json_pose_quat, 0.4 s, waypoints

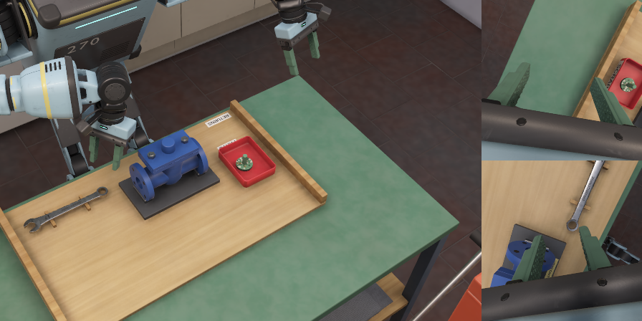R 498 -186 163, 9 -24 -97, -82 -58 7, 45. L 520 372 226, 38 11 -92, 26 -97 -1, 80. Base. Camera 1468 -558 1341, -52 41 -75, 57 82 5
{"right": {"position": [0.498, -0.186, 0.163], "rotation": [0.087, 0.882, -0.453, 0.093], "gripper": 0.045}, "left": {"position": [0.520, 0.372, 0.226], "rotation": [0.030, -0.971, -0.126, -0.199], "gripper": 0.080}, "base": [0.000, 0.000, 0.000]}

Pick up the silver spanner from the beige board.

{"right": {"position": [0.478, -0.235, 0.117], "rotation": [0.129, 0.746, -0.640, 0.134]}, "left": {"position": [0.519, 0.371, 0.226]}}
